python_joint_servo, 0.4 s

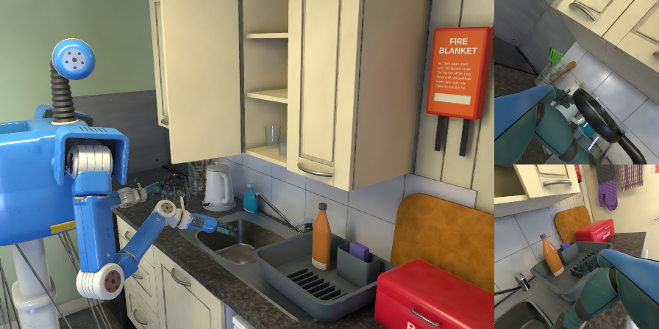R joints -10 19 -31 128 -40 -69 124, 494 -164 1116, 77 33 -54, 40 -92 0, 96, tips 15 -12 123, 21 106 124, 4 106 125. L joints -19 19 3 106 -31 -4 138, 529 342 1105, 85 -52 -9, -52 -85 0, 96, tips 13 13 122, 21 -110 121, 4 -114 122. Torso joints 861. Base. Camera -168 -1405 1766, 51 81 -28, 85 -53 -2
right.servo_j([-0.177, 0.334, -0.545, 2.232, -0.693, -1.200, 2.164])
right.gripper.move(0.096)
right.move_thumb(0.015, -0.012, 0.123)
right.move_index(0.021, 0.106, 0.124)
right.move_middle(0.004, 0.106, 0.125)
left.servo_j([-0.330, 0.325, 0.050, 1.856, -0.545, -0.063, 2.406])
left.gripper.move(0.096)
left.move_thumb(0.013, 0.013, 0.122)
left.move_index(0.021, -0.110, 0.121)
left.move_middle(0.004, -0.114, 0.122)
torso.move(0.861)
base.move(0.000, 0.000, 0.000)

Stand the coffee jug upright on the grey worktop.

right.servo_j([-0.178, 0.335, -0.544, 2.234, -0.693, -1.200, 2.163])
left.servo_j([-0.253, 0.241, 0.241, 1.565, -0.598, 0.177, 2.401])
left.gripper.move(0.095)
left.move_thumb(0.015, -0.009, 0.125)
left.move_index(0.021, -0.087, 0.126)
left.move_middle(0.005, -0.096, 0.125)
